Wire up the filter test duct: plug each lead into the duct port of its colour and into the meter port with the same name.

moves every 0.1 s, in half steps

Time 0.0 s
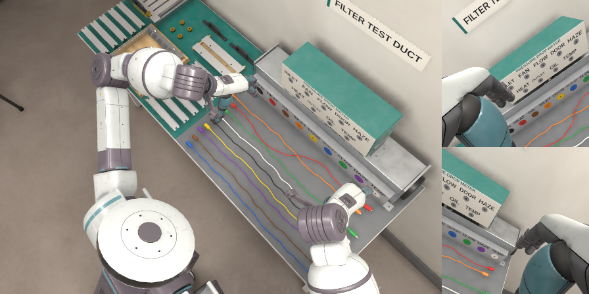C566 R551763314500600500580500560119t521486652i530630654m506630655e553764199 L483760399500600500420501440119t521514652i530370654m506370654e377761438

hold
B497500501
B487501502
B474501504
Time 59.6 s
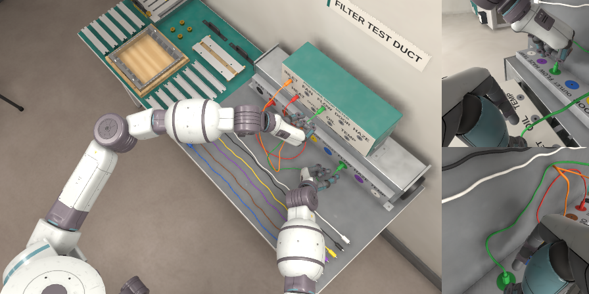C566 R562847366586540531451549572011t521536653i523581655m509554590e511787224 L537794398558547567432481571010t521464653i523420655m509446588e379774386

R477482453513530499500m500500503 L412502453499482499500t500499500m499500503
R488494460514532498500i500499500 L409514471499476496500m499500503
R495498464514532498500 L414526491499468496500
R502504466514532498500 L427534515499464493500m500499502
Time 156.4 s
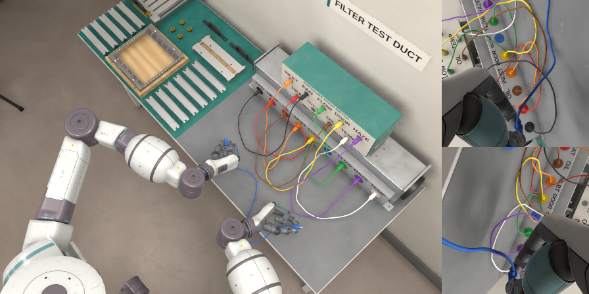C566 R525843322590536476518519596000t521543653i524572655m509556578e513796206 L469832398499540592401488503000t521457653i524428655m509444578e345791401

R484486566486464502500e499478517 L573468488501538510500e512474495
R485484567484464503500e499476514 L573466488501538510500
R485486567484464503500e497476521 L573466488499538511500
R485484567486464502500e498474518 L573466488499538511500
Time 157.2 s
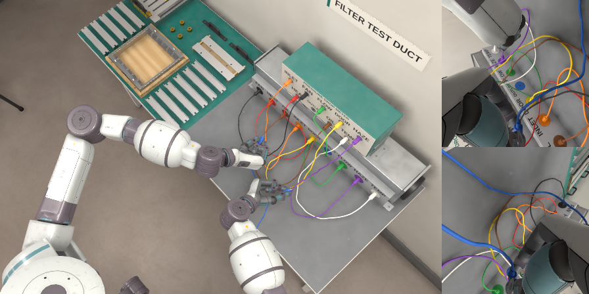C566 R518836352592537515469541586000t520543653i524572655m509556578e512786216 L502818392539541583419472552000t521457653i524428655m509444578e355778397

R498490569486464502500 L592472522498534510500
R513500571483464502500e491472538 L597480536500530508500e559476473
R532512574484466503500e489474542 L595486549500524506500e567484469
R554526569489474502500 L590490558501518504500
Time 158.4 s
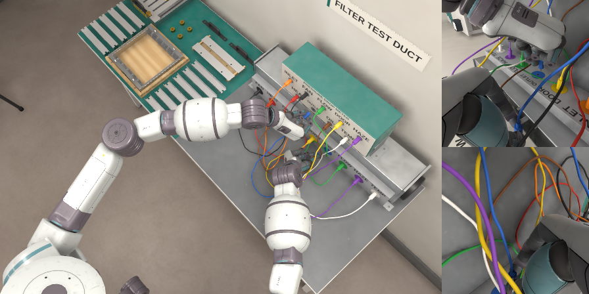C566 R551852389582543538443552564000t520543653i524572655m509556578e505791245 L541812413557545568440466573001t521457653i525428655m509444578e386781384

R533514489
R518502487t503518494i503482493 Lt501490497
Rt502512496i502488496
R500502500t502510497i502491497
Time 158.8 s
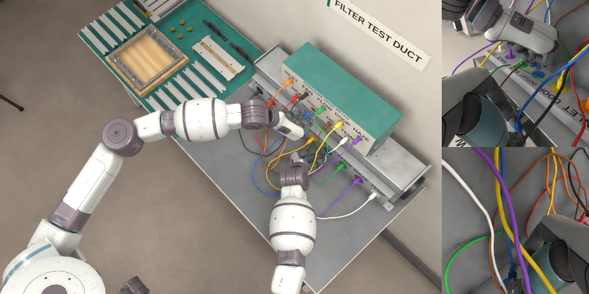C566 R555854388582542539443552564000t520543653i524572655m509556578e506793244 L541812413557545568440466573001t521457653i524428655m509444578e386781384

hold
hold
Ri501490497
hold
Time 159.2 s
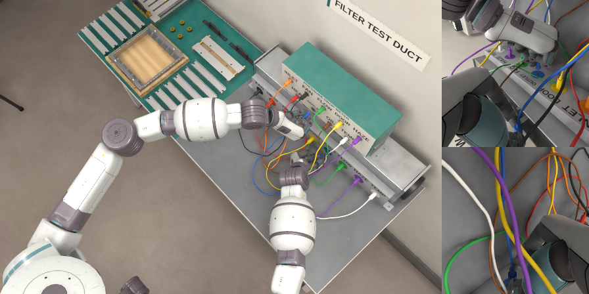C566 R555854388582542538443552564001t521543653i525572655m509556578e506793244 L541812413557545568440466573001t521457653i524428655m509444578e386781384

R501500501 L503498503500502503500
R505500506500502497500 L508498506498504504500
R508502509 L511498506498504504500
R508502509e495496512 L511502506
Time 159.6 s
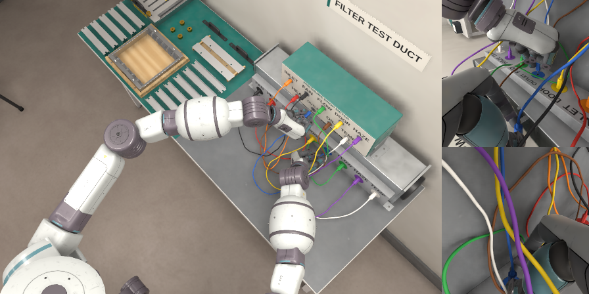C566 R556854389583541538444553564001t521543653i524572655m509556578e505794246 L542812414558547567442465574001t521457653i524428655m509444578e388782383

R510500508 L510500508
R512498508 L511500509
R511502506 L508500509
hold
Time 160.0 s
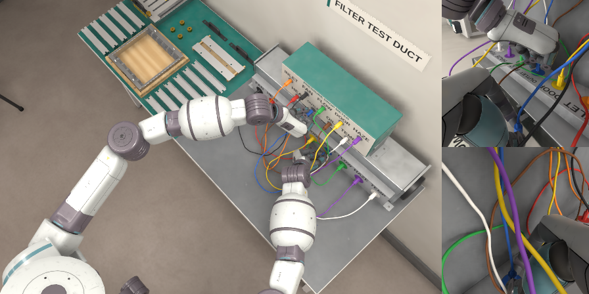C566 R558854390583541538444552564001t521543653i524572655m509556578e504794248 L544812416558547567443465574001t521457653i524428655m509444578e391783381

Rt501512497i502488496m500500501 Lt501487497i502512497
Rt501514496i502486495 Lt501485496i502514496
Rt502516495i503484494 Lt502483495i503516495
Rt502518494i503482493 Lt502481494i503519493
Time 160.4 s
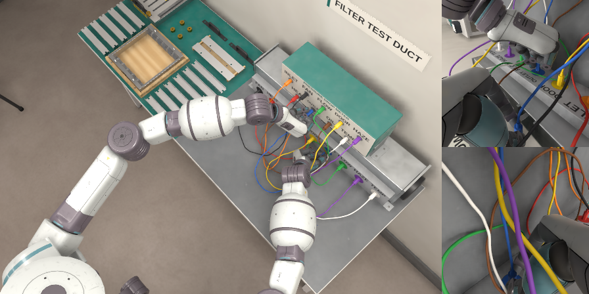C566 R558854390583541538444553564000t521543653i524572655m509556579e504794248 L544812416558547567443465574001t521457653i524428655m509444578e391783381

Rt503524492i504477491 Lt502476491i504524490m500500501
R506502503t504532487i505469486 L506504503500496500500t504468486i506532485
R508504503t504533486i506468485 L508504506501494499500t504466486i506532485e506492495
R510506505 L508504506e506490495
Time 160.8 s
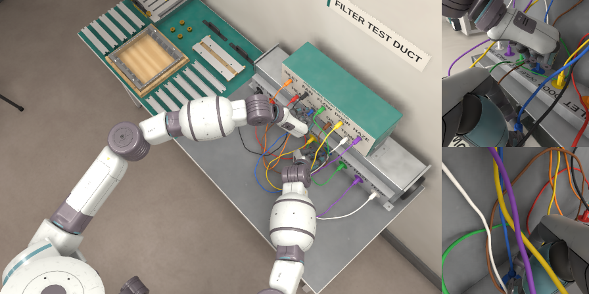C566 R558854391583541538444553564000t521544653i525571655m509556579e504794248 L544812416557547568441465573000t521456653i524428655m509444579e391782381

R511506506 L508506509501496499500
R512506508 L509508510
R515508508 L511510512
R515508508 L511510512
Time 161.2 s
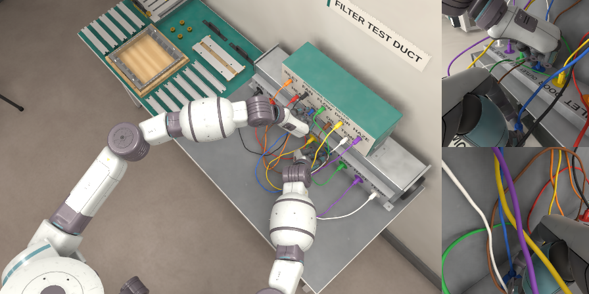C566 R558854391583541538444553564000t521544653i525571655m509556579e504795249 L545812416556546569439465572000t521456653i525428655m509444579e392781380

R517508509 L511510515
R517508509 L509510513
R519508509 L511510512
R515508508
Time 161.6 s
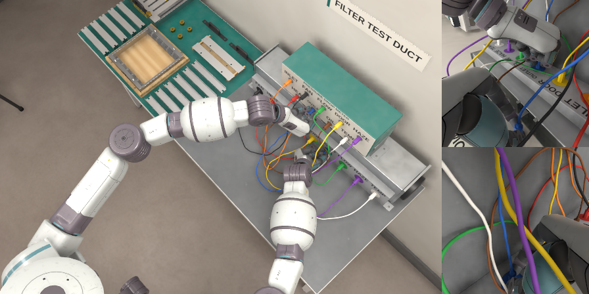C566 R559854392583541538444553564000t521544653i525571655m509556579e503795250 L545812417556546569439465572000t521456653i525428655m509444579e393782380

hold
R514508506
hold
L511508512
hold
Rt505531487 L509508510t504467486i505532485
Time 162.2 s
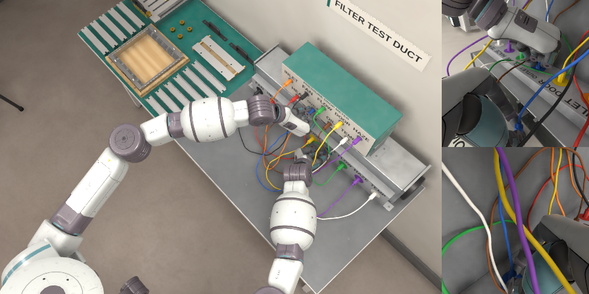C566 R559854392583541538444553564000t521544653i525571655m509556579e503795250 L545812417555546569439465572000t521456653i525428655m509444579e393782379

R511506503t504523491i504477490m500500502 L507508510t503476491i503524490m500501503
R510504502t502506497i501494497m500500505 L505506509t501493497i500506497m500502509
R508504500t500494500i498506500m500497511 L503504506t500506500i499494500m500504509
R504502499t500493501i498508500m499498510 L501502504t500507500i499492500m500500509
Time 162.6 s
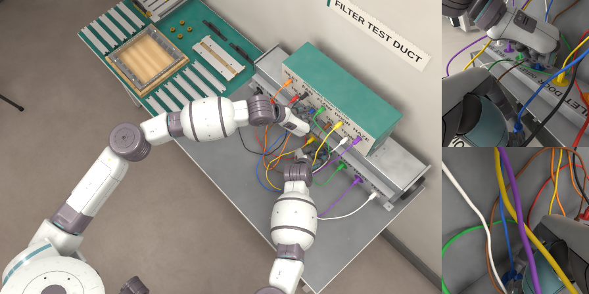C566 R560854392583541538444553564003t521541652i524575654m509553587e504795250 L545812417555546569439465572002t521459653i524425654m509447588e392781380

R502500496t500492502i498508501m499500504 L499500501t500508501i499492501m500499506
R496498496i499504501m500500503 L494498497i499496500m500500503
R488490489i500501500m500501503 L488494489m500500502
R477482483501500501500t501499500i500499500 L480494483t501500500i500501500
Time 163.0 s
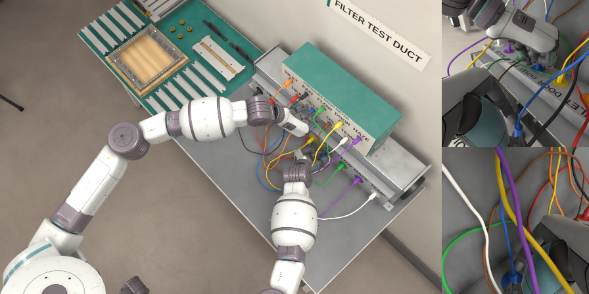C566 R558853390583541538445552565012t521535654i523580655m509554592e504794248 L544812416555546569439465571011t521465654i523420655m509446593e391781381

R467472473t500501500e513472464 L470494476
R459466464e515466454 L461494468t500499500e453480523
R450456456501500501500e516462446 L451490461497500500500t500499500e445472525
R440452449 L443486455e436468528
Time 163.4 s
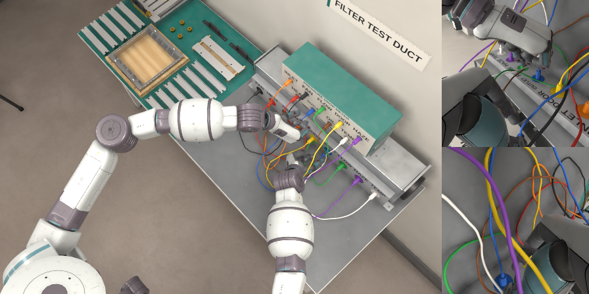C566 R549846382583541538444551565011t521536654i523580655m508554593e507788239 L535810409555546569439466572010t521464653i523420655m509446593e382776386

R435446443501502501500 L432486454497498497500e430472530
R432444440501502501500 L424482455e422474530
R435444440503502503500 L417480465496498498500e418474528
R440442436 L415476474496498498500e416482527
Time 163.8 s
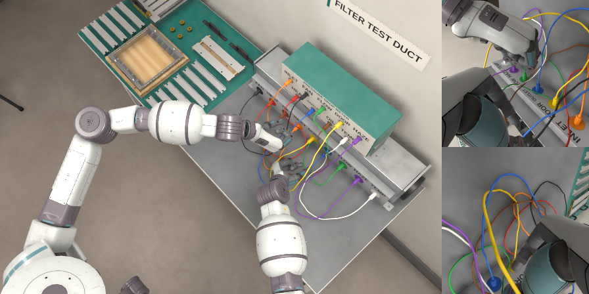C566 R535835370583542538444549567011t521536654i523580655m508555593e510781224 L519806400555546570437468571010t521464653i523420655m509446593e366771392

R450434432504502504500 L413470490494498497500e412484525
R458434427505502506500 L412472501494496497500e412488522
R478428425508502506500 L416464514495496494500
R493432420508504506500 L417466521494496497500
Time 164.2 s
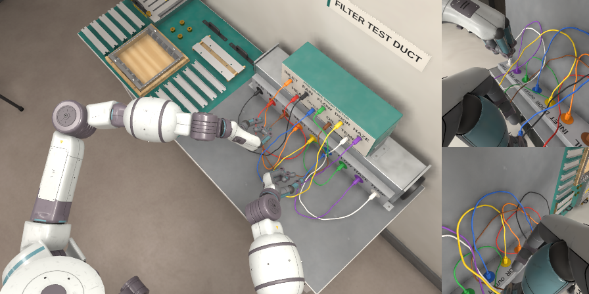C566 R528820354582542539444544570011t521536654i523580655m508555593e510775208 L501800401556546569434473570010t521464653i523420655m509446593e347768397

R511432420510504508500 L419468533494496497500
R524432422511504509500 L423464537495496494500e417500510
R537434421511506509500e491494409 L424466541495494494500e417500507
R544436423511506509500e487496414 L423464540493494495500e420502504
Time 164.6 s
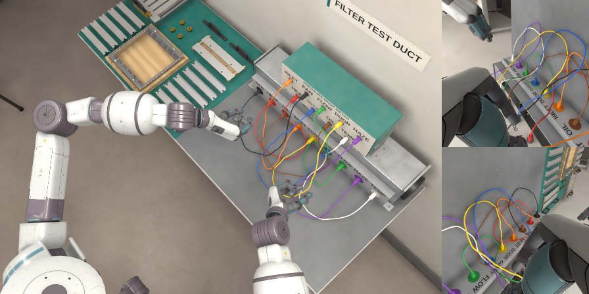C566 R533807338581544540444536575011t521536654i523580655m508555593e509774189 L485793408555546570431478569010t521464653i523420655m509446593e330769400

R548434425514506509500e484498417 L423462540496496496500e422506503
R546438426512506511500 L423466540496496496500e422508500
R546436426514506509500 L424464541495494494500
R545438424512504508500 L424466541495494494500
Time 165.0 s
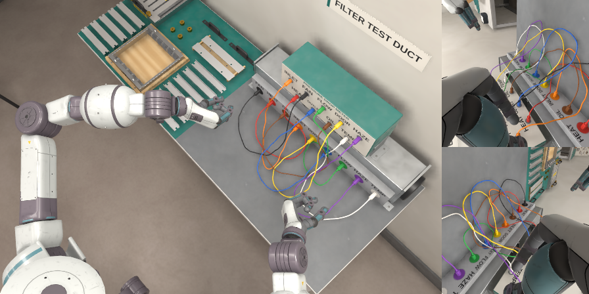C566 R542794322579546541445524580011t521536654i523580655m508555593e506774172 L468785417555546570428484567010t521464653i523420655m509446593e313770400

R546440423512504508500 L424466539493496495500
R545438427512506508500 L427466536494496497500e435506491
R542444433511506509500e481504449 L434470535496496496500
R536452441510504508500e484504458 L445476531497496497500
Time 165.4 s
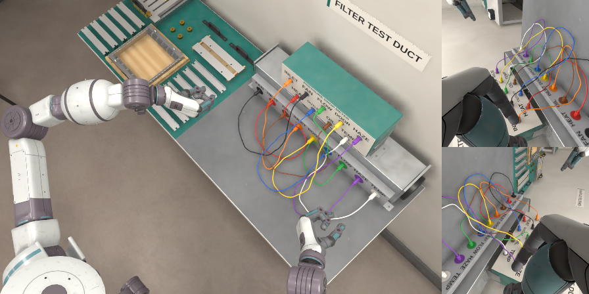C566 R550783309578547542446515583011t521536654i523580655m508555593e502776159 L455779423555547569426488566010t521464653i523420655m509446593e299773398

R531460453508504506500e486502467 L455480525497496497500
R523472466506502503500 L466484520
R514484479504502502500 L481492512499498499500
hold
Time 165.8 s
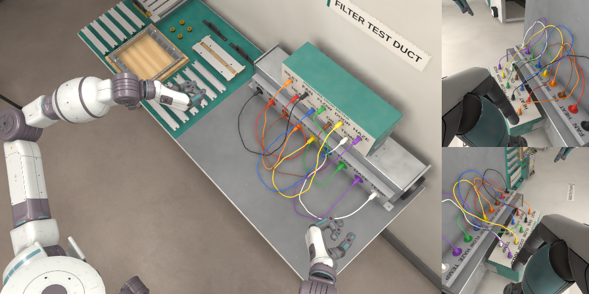C566 R555776301577547543447509584011t521536654i523580655m508555593e500777154 L447776427554547570425490565010t521464653i523420655m509446593e293774397

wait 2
R500500500
hold
R499498501
R499498501
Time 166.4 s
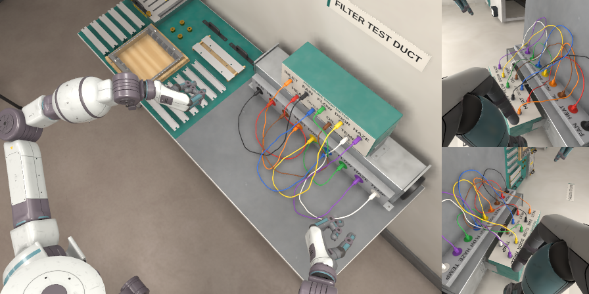C566 R555776302577547543447509585011t521536654i523580655m508555593e500777154 L448776427554547570425490565010t521464653i523420655m509446593e293774397

hold
hold
hold
hold
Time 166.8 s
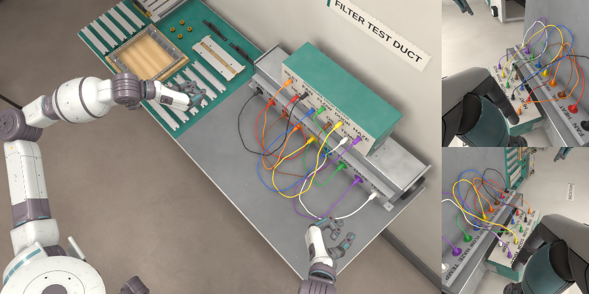C566 R555776302577547543447509585011t521536654i523580655m508555593e500777154 L448776427554547570425490565010t521464653i523420655m509446593e293774397

hold
hold
hold
hold
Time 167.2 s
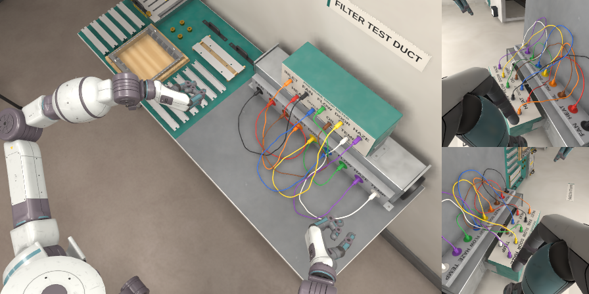C566 R555776302577547543447509585011t521536654i523580655m508555593e500777154 L448776427554547570425490565010t521464653i523420655m509446593e293774397

done
